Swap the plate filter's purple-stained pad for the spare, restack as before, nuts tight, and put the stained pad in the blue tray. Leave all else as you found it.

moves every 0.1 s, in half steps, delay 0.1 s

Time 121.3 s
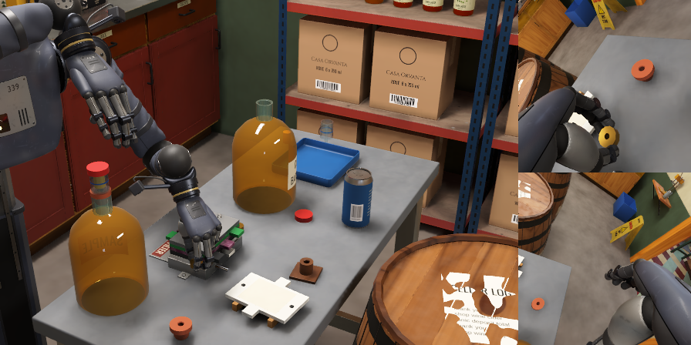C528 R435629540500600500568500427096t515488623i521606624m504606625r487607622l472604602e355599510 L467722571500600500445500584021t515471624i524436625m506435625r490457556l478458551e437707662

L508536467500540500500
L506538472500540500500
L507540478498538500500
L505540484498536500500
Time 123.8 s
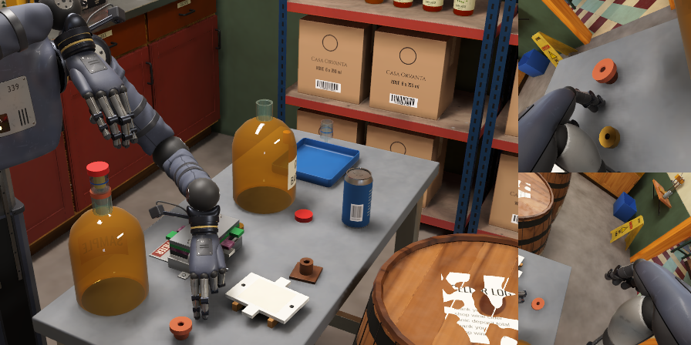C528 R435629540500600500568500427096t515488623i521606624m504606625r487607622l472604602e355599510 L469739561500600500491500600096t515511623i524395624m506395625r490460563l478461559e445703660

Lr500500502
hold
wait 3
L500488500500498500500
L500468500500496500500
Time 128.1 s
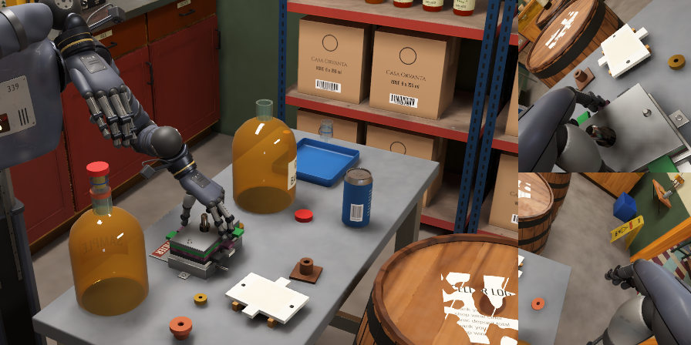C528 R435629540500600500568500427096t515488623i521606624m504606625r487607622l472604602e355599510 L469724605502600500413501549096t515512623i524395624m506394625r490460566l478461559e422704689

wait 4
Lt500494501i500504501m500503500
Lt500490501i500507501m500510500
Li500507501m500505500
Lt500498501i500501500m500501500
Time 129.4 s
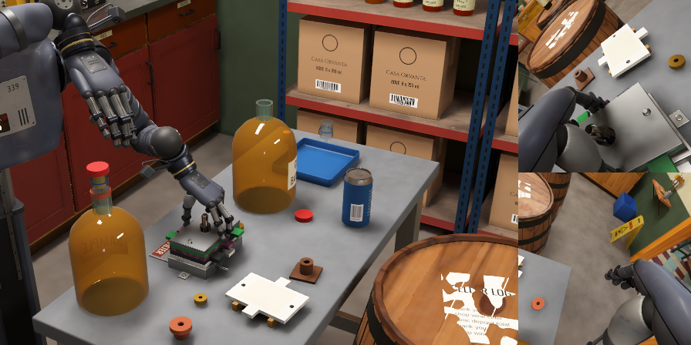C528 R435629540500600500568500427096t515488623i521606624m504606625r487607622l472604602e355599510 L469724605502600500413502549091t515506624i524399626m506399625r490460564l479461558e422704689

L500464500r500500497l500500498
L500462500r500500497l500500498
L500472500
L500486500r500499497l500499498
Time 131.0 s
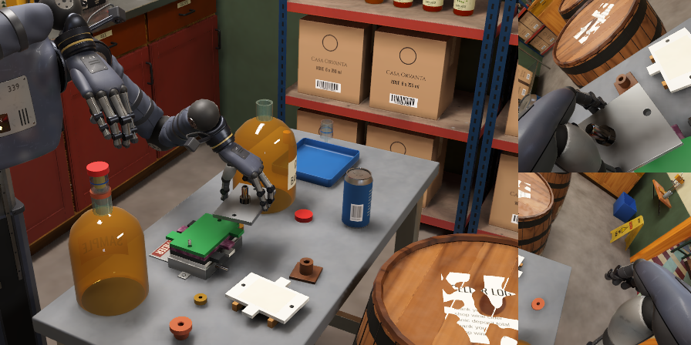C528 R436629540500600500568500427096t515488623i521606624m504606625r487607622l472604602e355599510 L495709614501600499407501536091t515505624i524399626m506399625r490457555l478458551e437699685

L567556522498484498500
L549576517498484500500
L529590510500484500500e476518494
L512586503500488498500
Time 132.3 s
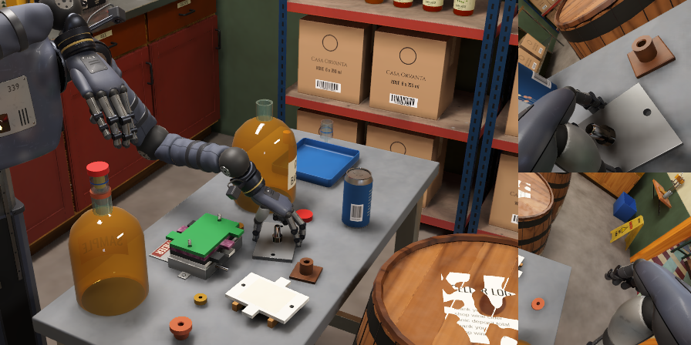C528 R436629540500600500568500427096t515488623i521606624m504606625r487607622l472604602e355599510 L512740619501600499402502518091t515505624i524399626m506399625r490457555l478458551e430704681

Lt500497500i500502500m500502500
Lt500501500i500499500m500499500
Lt500502500i500498500m500497500
Lt500502500i500497499m500496500
Lt500503500m500496500
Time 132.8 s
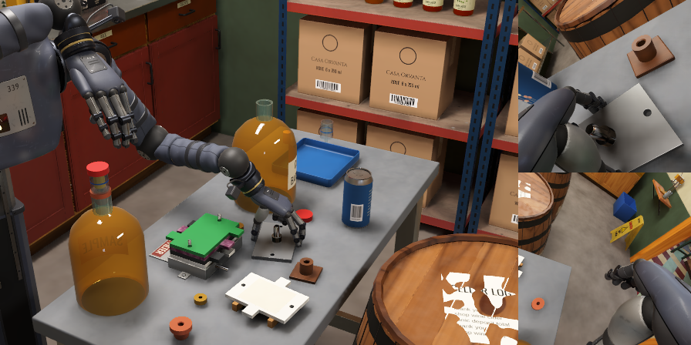C528 R435629540500600500568500427096t515488623i521606624m504606625r487607622l472604602e355599510 L512740619502600499402502518095t515508624i524397625m506398625r490457555l478458551e430705681

Lm500498500
L500500500i500496499
hold
hold
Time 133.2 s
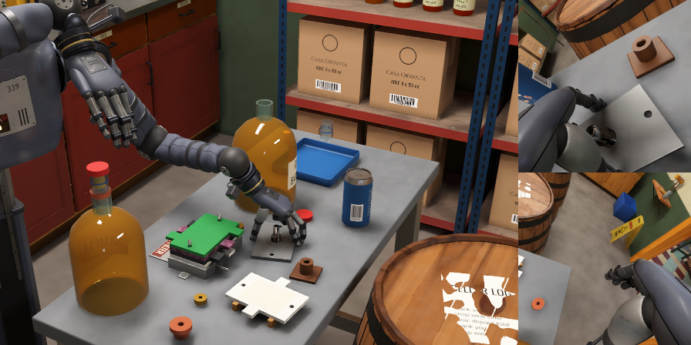C528 R435629540500600500568500427096t515488623i521606624m504606625r487607622l472604602e355599510 L512740619502600499402502518096t515511623i524398626m507394625r490457555l478458551e430704681

Lt500501500r500501502l500501501
Li500499500r500502506l501502505
Lr500502504l501503505
Lr500502506l501502505
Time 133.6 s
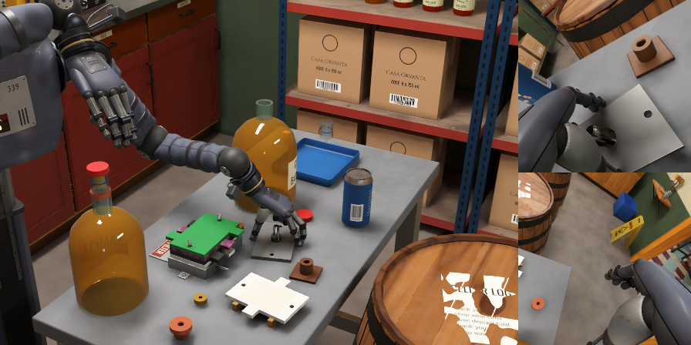C528 R435629540500600500568500427096t515488623i521606624m504606625r487607622l472604602e355599510 L512740619501600499402502518096t515512623i524395625m507394625r490458558l478459552e430704681

L500492500r500501505l500500503
L500472500l500500503
L498450500r500500502
L496428498500504500500r500500501
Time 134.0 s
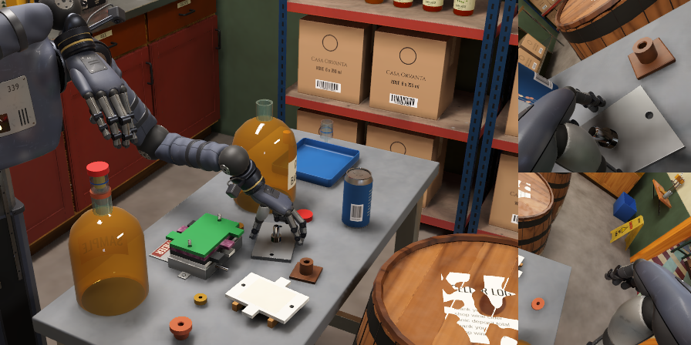C528 R435629540500600500568500427096t515488623i521606624m504606625r487607622l472604602e355599510 L512738619501600499402502518096t515512623i524395624m507394625r490460565l478461558e431704681

L488416495500508500500r500500501l501500501
L469412490500514500500
L445424483502518500500
L425444479502520500500
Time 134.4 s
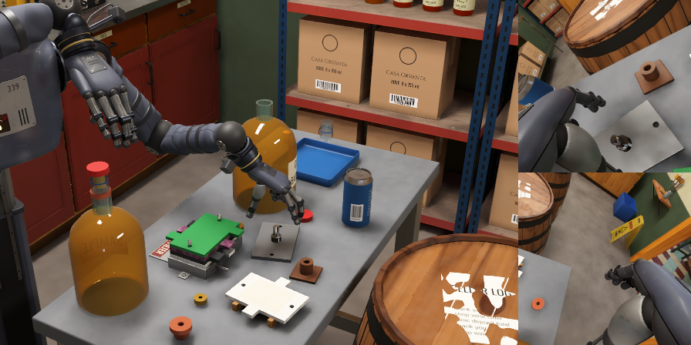C528 R436629540500600500568500427096t515488623i521606624m504606625r487607622l472604602e355599510 L510723618502600499402502521096t515512623i524395624m507394625r490460566l479461559e435701683

L410466472502518502500
L402484470500516502500e481506509
L400498468500516500500
L402510470500516500500
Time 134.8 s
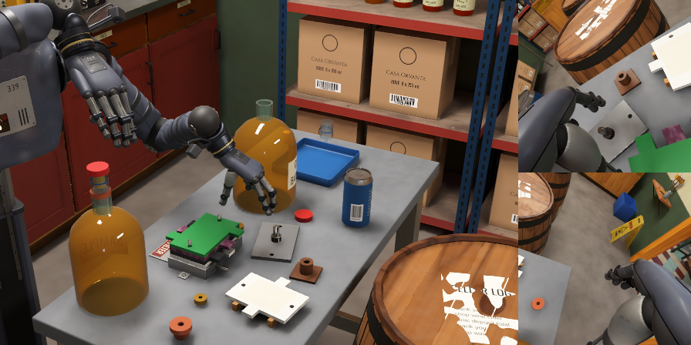C528 R435629540500600500568500427096t515488623i521606624m504606625r487607622l472604602e355599510 L491713612502600499407502536096t515512623i524395624m507394625r490460566l479461559e433701685

L410520472502516502500
L429536478502516502500
L453540485500514500500
L478524493
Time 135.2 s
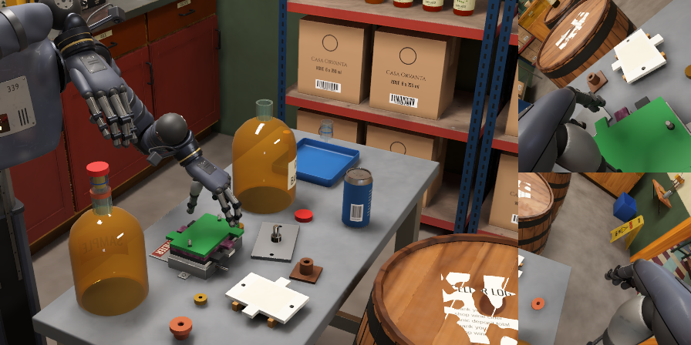C528 R435629540500600500568500427096t515488623i521606624m504606625r487607622l472604602e355599510 L472717606502600500412502547096t515512623i524395624m507394625r490460566l479461559e426704687

hold
hold
hold
L502514498
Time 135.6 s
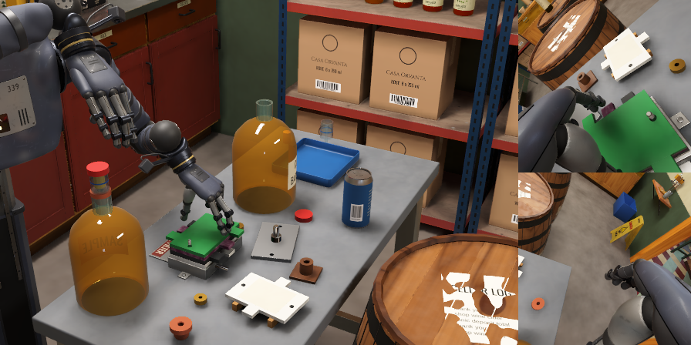C528 R435629540500600500568500427096t515488623i521606624m504606625r487607622l472604602e355599510 L469720606502600500413502549096t515512623i524395624m507394625r490460566l479461559e423704688

L502528498
L500530500
L500524502
L500514502
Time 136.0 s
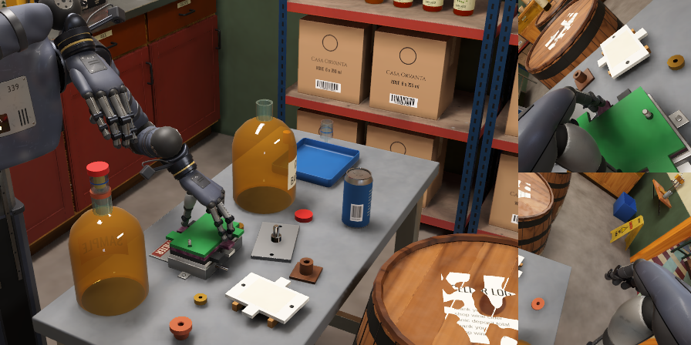C528 R435629540500600500568500427096t515488623i521606624m504606625r487607622l472604602e355599510 L470724605502600500413502549096t515512623i524395624m507394625r490460566l479461559e421704689

hold
hold
Lt500492501i500507501m500508500
Lt500490501m500511500
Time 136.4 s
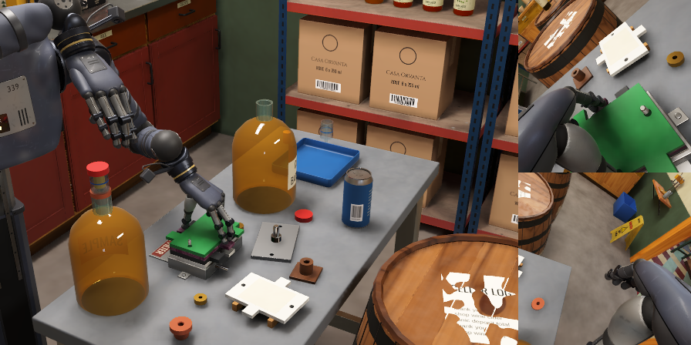C528 R435629540500600500568500427096t515488623i521606624m504606625r487607622l472604602e355599510 L470726605502600500413502549096t515512623i524395624m507394625r490460566l479461559e420704689

Lt500492501i500506500m500505500
Lt501496501i500501500
Lt500492502i500503501m500503501r500500499
Lt500487503i500506502m500505501r500500497l500500498
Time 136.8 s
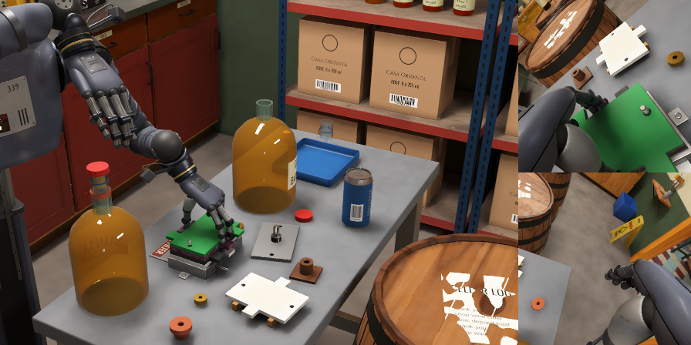C528 R435629540500600500568500427096t515488623i521606624m504606625r487607622l472604602e355599510 L470726605502600500413502549093t515508623i524400625m507399625r490460566l479461559e420704689

Lt500485503i499508502m500507501
Lr500500497l501500497
L500494498r500500497
L500484498r500500497l501499498
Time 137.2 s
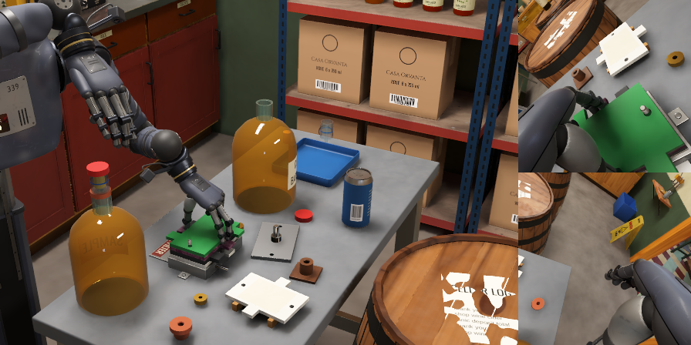C528 R435629540500600500568500427096t515488623i521606624m504606625r487607622l472604602e355599510 L469726605502600500413502549092t515507624i524400625m507400625r490460563l479461557e420704689

L500472500r500500497l500500498
L500466500
L500466500r500499497l500500498
L500468500
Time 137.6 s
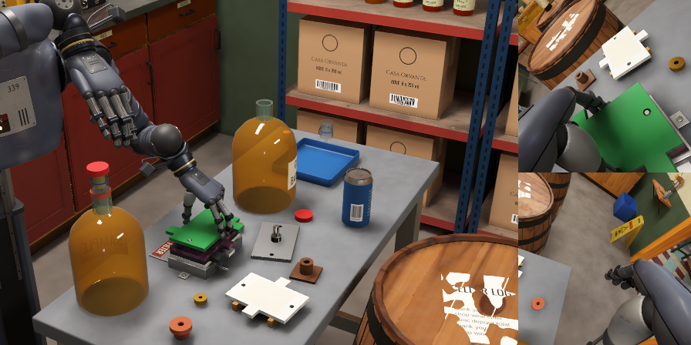C528 R436629540500600500568500427096t515488623i521606624m504606625r487607622l472604602e355599510 L469722605502600500413502549092t515507624i523400625m507400625r490460560l479461555e423704688

L500476500
L500488500i500507501r499499498l500499498
hold
hold
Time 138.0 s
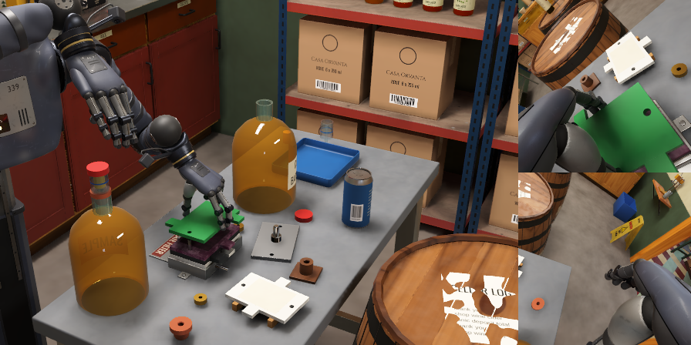C528 R436629540500600500568500427096t515488623i521606624m504606625r487607622l472604602e355599510 L470716605502600500413502549092t515507624i524400625m507400625r490459557l479460552e425704687

Lr500498499l500499499
L500488506500506500500
L503468518500518500500
L509460542502528500500
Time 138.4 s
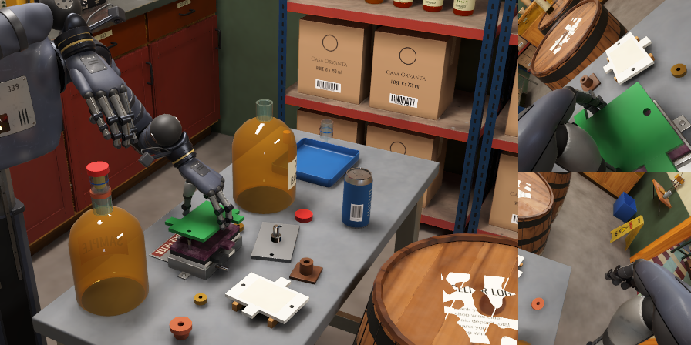C528 R435629540500600500568500427096t515488623i521606624m504606625r487607622l472604602e355599510 L470715606502600500414502551092t515507624i524400625m507400625r490457556l478459551e426703687

L512470567502534500500
L511482585500538500500
L508492596500538500500
L496496598500534500500
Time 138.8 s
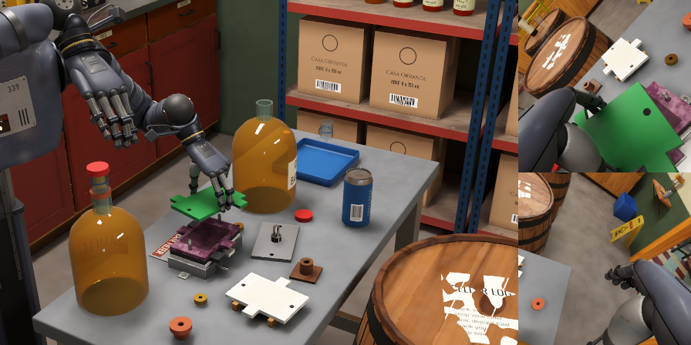C528 R436629540500600500568500427096t515488623i521606624m504606625r487607622l472604602e355599510 L472709618502600500429501570092t515507624i524400625m507400625r490457556l478459551e424693703

L480498597500532500500e405462558
L462502591500530500500
L447506583502528500500
L442524572502528498500e388500499
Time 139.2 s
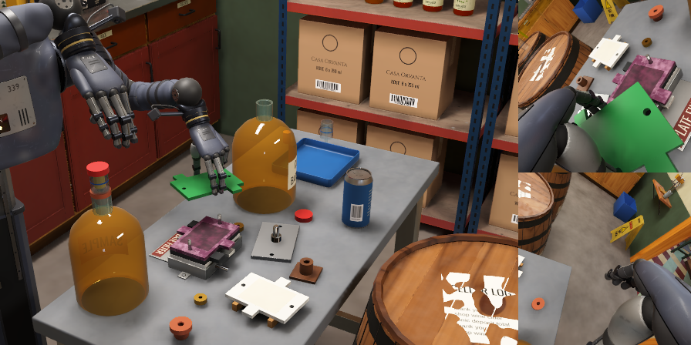C528 R436629540500600500568500427096t515488623i521606624m504606625r487607622l472604602e355599510 L469709637502600500445502584092t515507624i524400625m507400625r490457556l478459551e404684716

L449552557502530498500e396534466
L462578536500530500500e426530465
L477592521502530500500e463512480
L491592511502526500500
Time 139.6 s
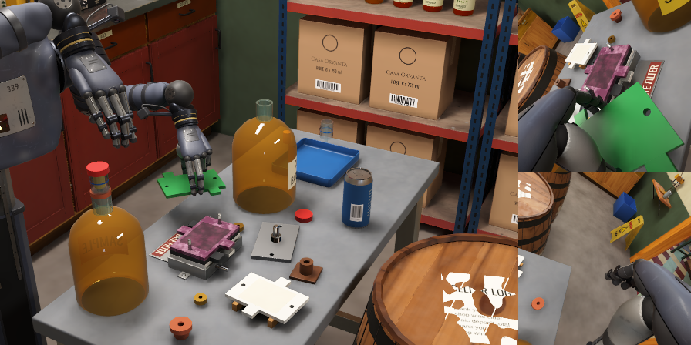C528 R435629540500600500568500427096t515488623i521606624m504606625r487607622l472604602e355599510 L457719651503600499466502594092t515507624i524400625m507400625r490457556l478459551e383686713

L498584504500520500500
L500566502500514500500
L498546500
L498526498
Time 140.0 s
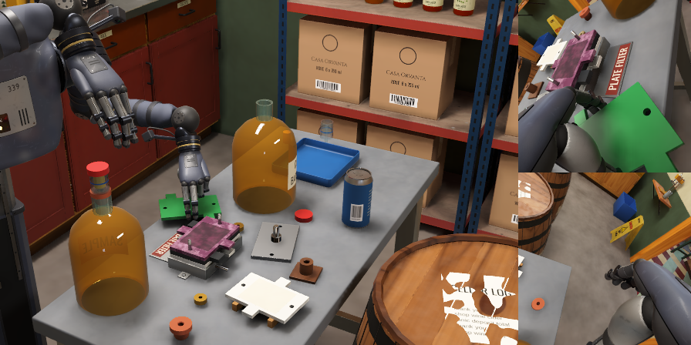C528 R436629540500600500568500427096t515488623i521606624m504606625r487607622l472604602e355599510 L456737653503600499481501598092t515507624i524400625m507400625r490457556l478459551e382688711

hold
L500502500500502500500
hold
hold
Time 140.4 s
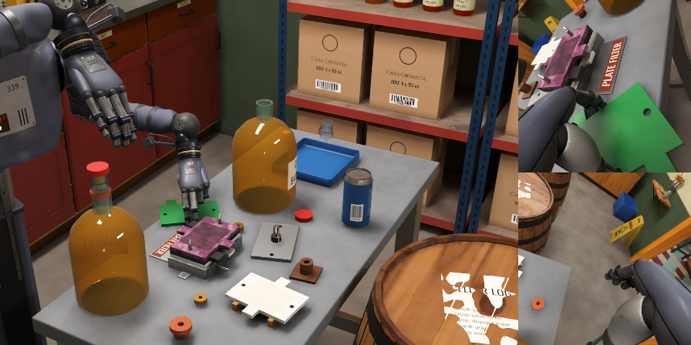C528 R435629540500600500568500427096t515488623i521606624m504606625r487607622l472604602e355599510 L456740653504600499483501598092t515507624i524400625m507400625r490457556l478459551e382689710

Lt500493501i500504501m500503500
Lt499500500i500501500m499500500
Lt500501500i500498500m500498500
Lt500502500i500497500m500497500
Lt500503499i500498500m500496500
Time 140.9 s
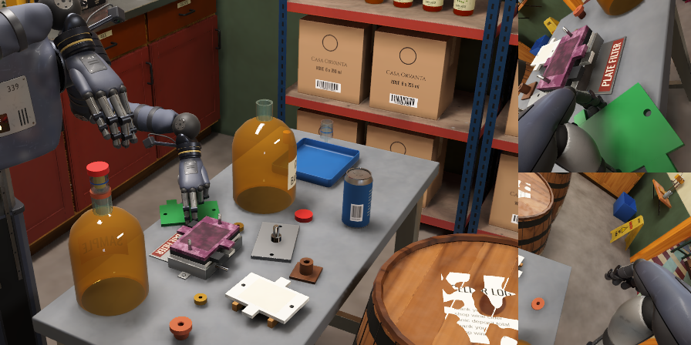C528 R435629540500600500568500427096t515488623i521606624m504606625r487607622l472604602e355599510 L456740653503600499483501599096t514509624i524398625m506399625r490457556l478459551e382689710

Li500497499m500496500
Lt500502499m500496500
Lm500496500
Li500499500
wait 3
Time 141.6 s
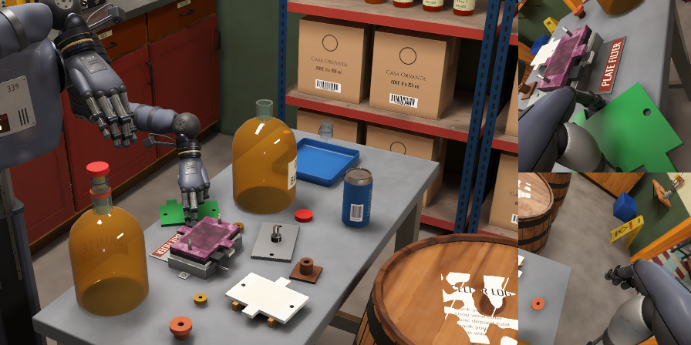C528 R435629540500600500568500427096t515488623i521606624m504606625r487607622l472604602e355599510 L456740653503600499483501599096t514512623i524394624m507393625r490457556l478459551e382689710

hold
Lm500500501
Lm500501501
hold
hold
Lm500501500
hold
hold
Lm500502500
hold
hold
hold
hold
hold
hold
Lm500502500
hold
hold
Lm500502501
hold
hold
hold
hold
Lm500501500
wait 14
L500490500502498500500
L500470500
L502444498500492500500m500499500r500501502l500501501
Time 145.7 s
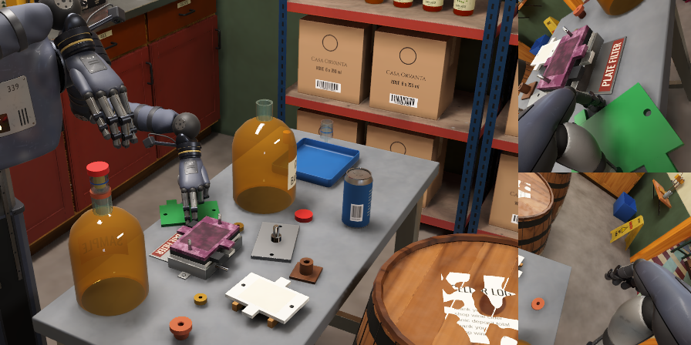C528 R435629540500600500568500427096t515488623i521606624m504606625r487607622l472604602e355599510 L456740653503600500482501598096t514512623i524394624m507395626r490457556l478459551e382689710

L505422492498484500500t501499501r500502506l501502505
L513414479500476500500r500501504l500501504
L526416464500472502500r500503504l501502504e540516496
L539434444500470502500r500502504l501501504
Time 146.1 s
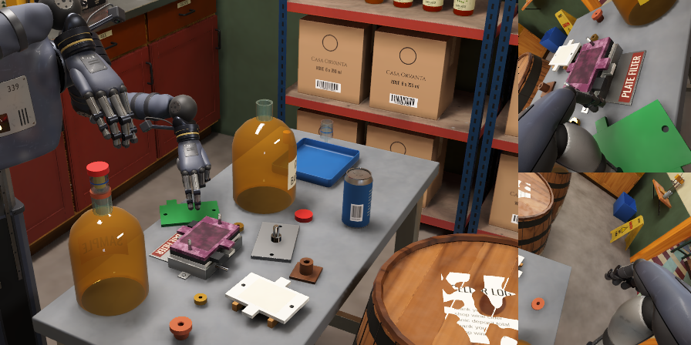C528 R435629540500600500568500427096t515488623i521606624m504606625r487607622l472604602e355599510 L457725651504600500472501596096t515511623i524394624m507394626r490459560l478460555e383687712

L551462425500470500500t500501500l501500504
L553484413498472500500
L542494405498472500500r500500502
L524498400498470500500l500500501e572548431
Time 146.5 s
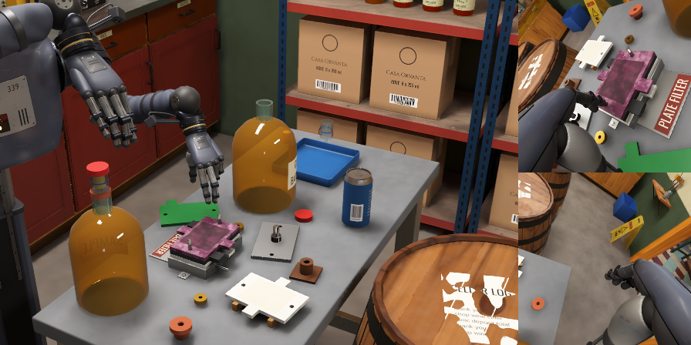C528 R436629540500600500568500427096t515488623i521606624m504606625r487607622l472604602e355599510 L467715636503600500452501588096t515512623i524394624m507394626r490461564l479461559e400694707

L506498395498468500500r500499501e557552418
L491502394498466500500r500499501e540552407
L482508397500464500500e524552400
L479520413498466500500
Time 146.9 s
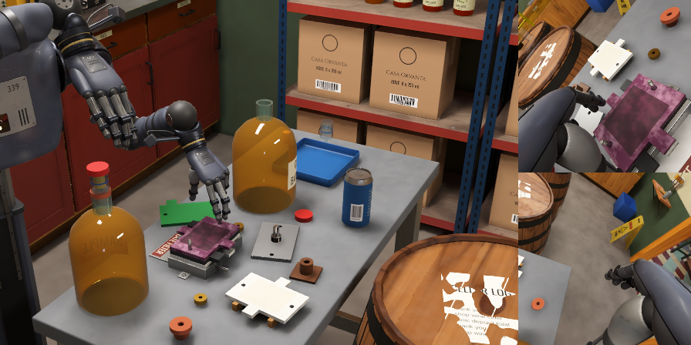C528 R435629540500600500568500427096t515488623i521606624m504606625r487607622l472604602e355599510 L470716614502600500433501574096t515512623i524394624m507394626r490460566l479461560e414705691

L482538437498468498500
L488538463498476498500
L495520486
L500506498500498500500
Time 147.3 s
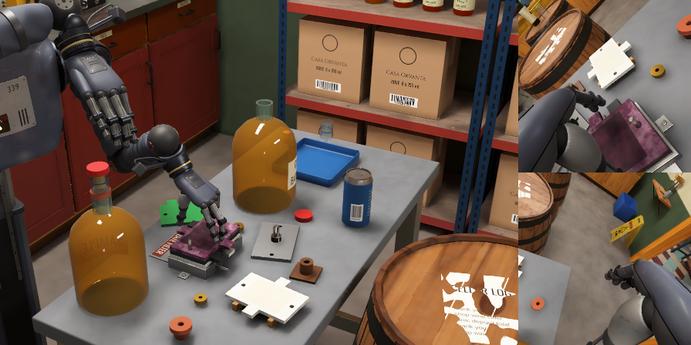C528 R435629540500600500568500427096t515488623i521606624m504606625r487607622l472604602e355599510 L466722600502600499418502557096t515512623i524394624m507394626r490460566l479461560e411712676

hold
hold
hold
L500512502
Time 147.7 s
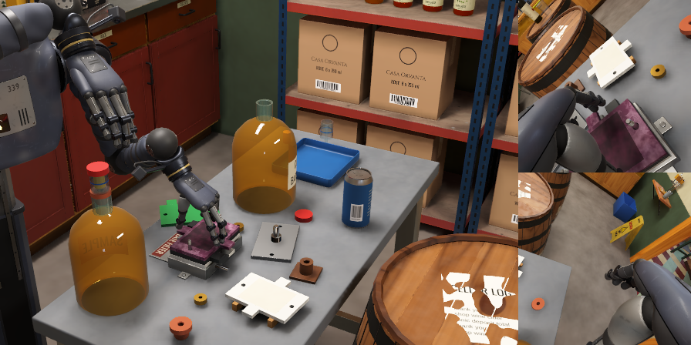C528 R436629540500600500568500427096t515488623i521606624m504606625r487607622l472604602e355599510 L466723600502600499417502556096t515512623i524394624m507394626r490460566l479461560e410713675

L500526502
L500530502
L498526502
L500514500
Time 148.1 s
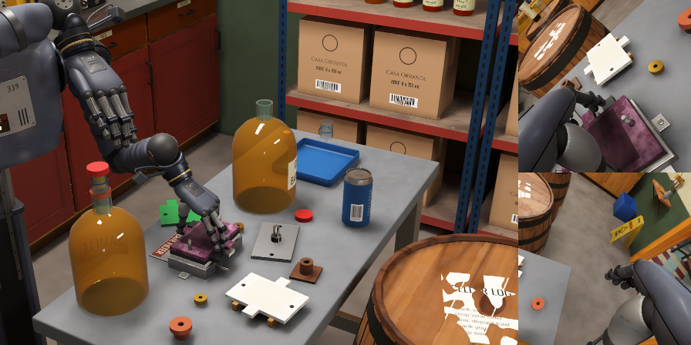C528 R435629540500600500568500427096t515488623i521606624m504606625r487607622l472604602e355599510 L466727600502600500417502556096t515512623i524394624m507394626r490460566l479461560e408713677

L500504500
hold
hold
Lt500494501i500508501m500508499
Lm500510499
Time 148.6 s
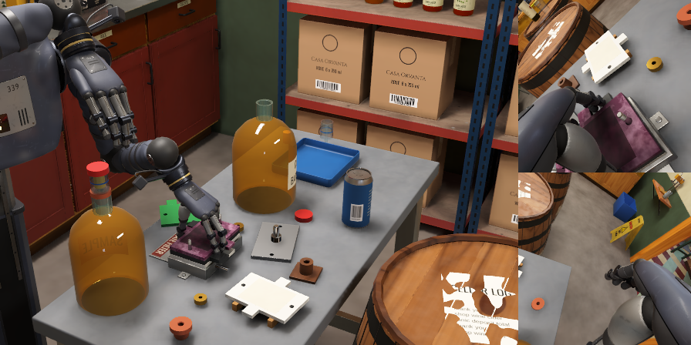C528 R435629540500600500568500427096t515488623i521606624m504606625r487607622l472604602e355599510 L466729600502600499417502556096t515512623i524394624m507394626r490460566l479461560e407712677

Lt500493501i500507501m500505500
Lt500496502i500502501
Lt500491503i499504501m500503501r500500499l500500499
Lt500488504i499506502m500506501r500500497l501500497
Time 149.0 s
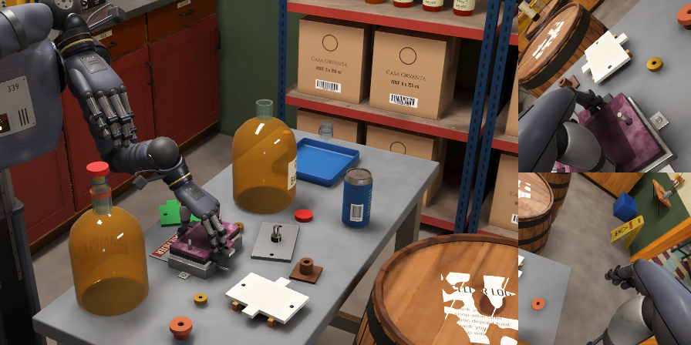C528 R435629540500600500568500427096t515488623i521606624m504606625r487607622l472604602e355599510 L466729600502600499417502556096t515510623i524399625m507400625r490460566l479461560e407712677

L500498500502498498500i499507501
L498494498508498496500t500490502r500500497l501500497
L498490498510500493500r500500497l501500497
L498490498511500491500r500500497
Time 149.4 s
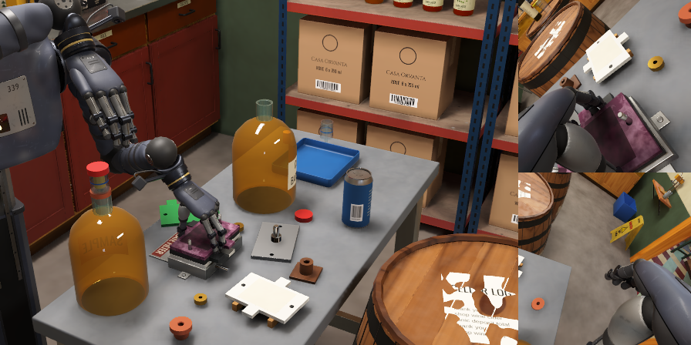C528 R435629540500600500568500427096t515488623i521606624m504606625r487607622l472604602e355599510 L466728600503600501417502556093t515508624i524400625m507401626r490460563l479461557e407713676

L498484498510500493500r500500497l500500498
L498472498
L500464500r500499497l500500498
L500462500
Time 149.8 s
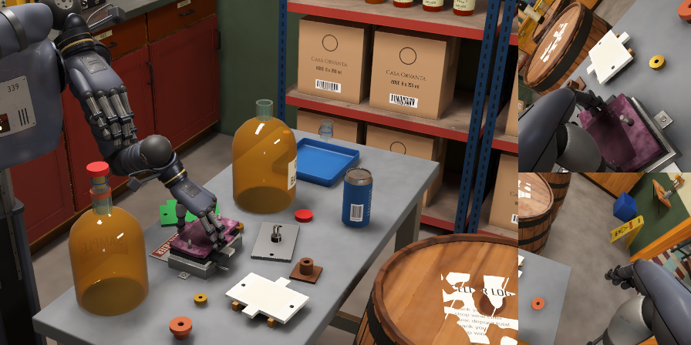C528 R435629540500600500568500427096t515488623i521606624m504606625r487607622l472604602e355599510 L466724600508599508417502556091t515507624i524400625m507401626r490460559l479461554e410713674

L500462500
L500462500t500490502i500506502m499505500r499499499l500499499
L500472500
L500486500
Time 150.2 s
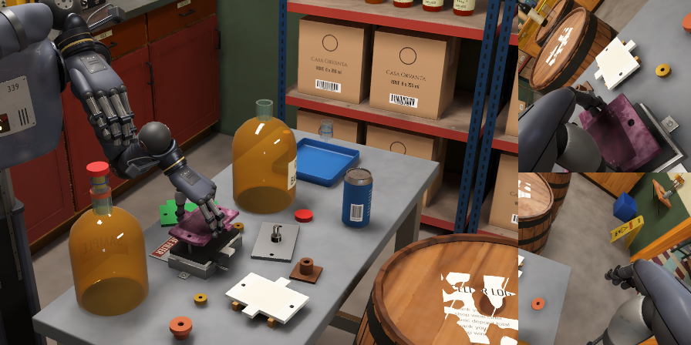C528 R435629540500600500568500427096t515488623i521606624m504606625r487607622l472604602e355599510 L466716600508599508417502556091t515507624i524400625m506402626r490459557l479460552e414713670

Li500506501r500499499l500499499
hold
hold
L521490511
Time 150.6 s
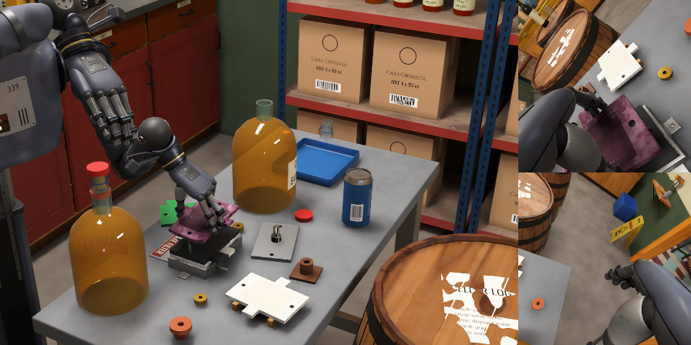C528 R435629540500600500568500427096t515488623i521606624m504606625r487607622l472604602e355599510 L466714600508599508417502556090t515507625i524401626m506402626r490458556l478459551e415713669

L546478523
L566466534
L577462539
L581460541
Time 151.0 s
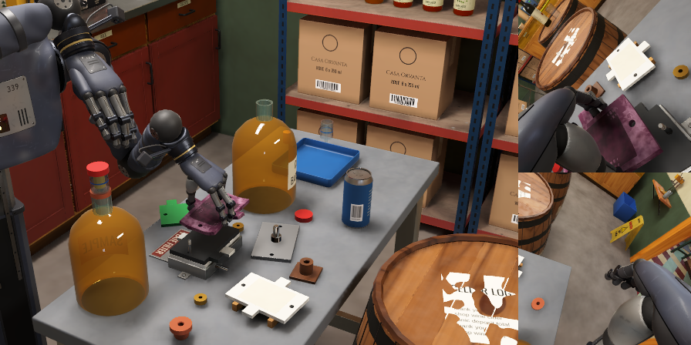C528 R435629540500600500568500427096t515488623i521606624m504606625r487607622l472604602e355599510 L474710604508599508417502556090t515507625i524401626m506402626r490458556l478459551e421712670

L581458541
L581456541
L581456541
L581458541
